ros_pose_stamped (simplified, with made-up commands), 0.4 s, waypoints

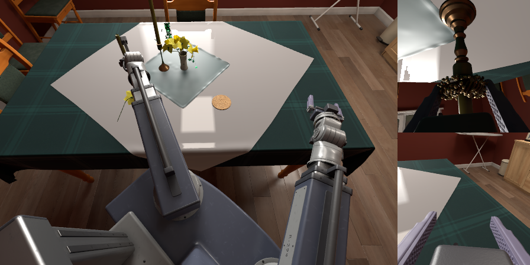R 657 10 954, 90 26 -34, 28 -96 0, 80. L 310 817 901, 22 80 -56, -96 26 0, 60. Camera 9 48 1481, 37 35 -86, 69 -72 0
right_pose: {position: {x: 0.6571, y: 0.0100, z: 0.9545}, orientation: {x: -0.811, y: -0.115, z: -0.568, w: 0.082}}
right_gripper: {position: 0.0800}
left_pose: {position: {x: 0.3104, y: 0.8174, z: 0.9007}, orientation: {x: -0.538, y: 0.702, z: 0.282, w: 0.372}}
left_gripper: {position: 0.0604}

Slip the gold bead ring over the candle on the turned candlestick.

right_pose: {position: {x: 0.6572, y: 0.0100, z: 0.9543}, orientation: {x: -0.811, y: -0.115, z: -0.568, w: 0.082}}
left_pose: {position: {x: 0.3096, y: 0.8174, z: 0.9003}, orientation: {x: -0.537, y: 0.702, z: 0.283, w: 0.372}}
left_gripper: {position: 0.0800}
